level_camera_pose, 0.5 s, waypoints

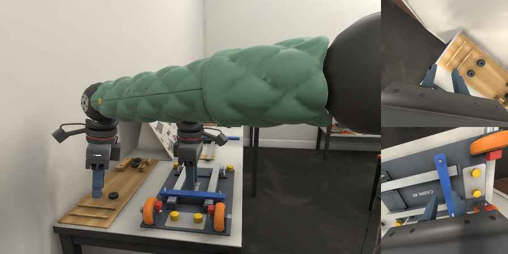R -7 352 647, 0 100 0, -18 0 -98, 33. L -232 314 561, -17 98 -4, -21 0 98, 37. Base. Camera 1218, -1 29 96, 100 3 0
R498588412500600500482500402033 L442578390483598496479500598037 B500500500

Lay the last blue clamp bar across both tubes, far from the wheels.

R510588460500600500481500402036 L428590422471594481445500583037 B500500501
